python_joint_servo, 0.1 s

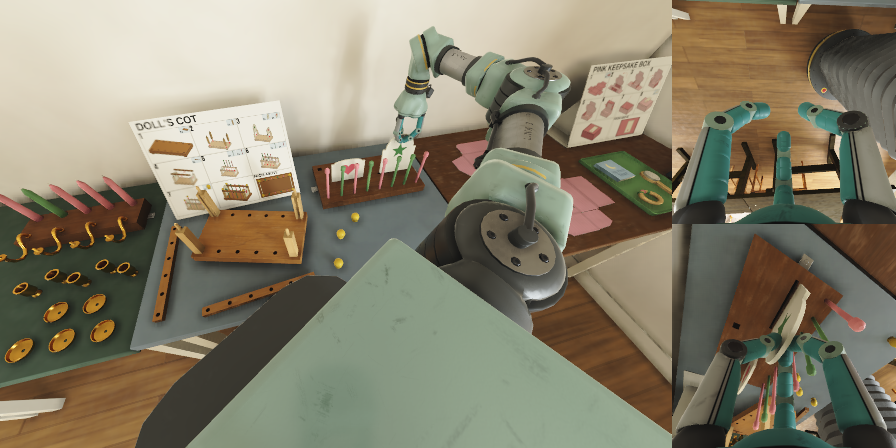R joints 97 83 -98 67 -123 108 -18, 379 -679 171, 0 0 -100, -85 53 0, 2, tips 0 -11 146, 6 6 144, -6 5 144. L joints 119 74 -92 123 -120 137 -89, 340 368 325, 0 0 -100, 0 -100 0, 38, tips 0 27 147, 23 -14 147, -23 -13 147. Torso joints 363. Base. Head -46 54. Camera 75 -54 607, 40 -42 -81, -72 -70 0
right.servo_j([1.695, 1.443, -1.714, 1.173, -2.152, 1.891, -0.316])
right.gripper.move(0.002)
right.move_thumb(0.000, -0.011, 0.146)
right.move_index(0.006, 0.006, 0.144)
right.move_middle(-0.006, 0.005, 0.144)
left.servo_j([2.081, 1.291, -1.602, 2.148, -2.093, 2.387, -1.557])
left.gripper.move(0.038)
left.move_thumb(0.000, 0.027, 0.147)
left.move_index(0.023, -0.014, 0.147)
left.move_middle(-0.023, -0.013, 0.147)
torso.move(0.363)
base.move(0.000, 0.000, 0.000)
head.move(-0.799, 0.948)

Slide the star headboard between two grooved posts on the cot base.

right.servo_j([1.890, 1.427, -1.764, 1.183, -2.291, 2.102, -0.321])
right.gripper.move(0.000)
right.move_thumb(0.000, 0.005, 0.137)
right.move_index(-0.005, -0.006, 0.135)
right.move_middle(0.005, -0.007, 0.135)
left.servo_j([2.077, 1.292, -1.602, 2.150, -2.093, 2.383, -1.555])
left.move_middle(-0.023, -0.014, 0.147)
torso.move(0.364)
